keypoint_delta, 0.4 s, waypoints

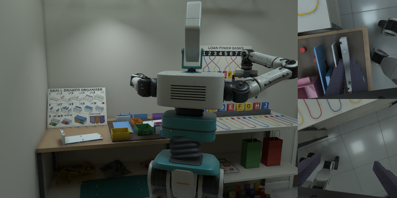R 605 278 1599, 0 100 0, 96 0 -26, 128. L 218 498 1639, 0 100 0, 23 0 -97, 13. Base. Camera 1416, 0 19 98, 100 -1 0

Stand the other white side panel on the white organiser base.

R500500500 L446443500498500513497500486 B500500500
